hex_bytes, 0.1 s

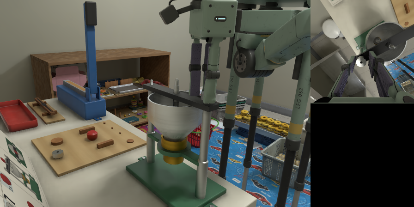R 92 117 440, 0 100 0, -13 0 99, 35. Camera 1158, 0 31 95, 100 -1 0

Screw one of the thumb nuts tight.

8008018007FF80156CB55
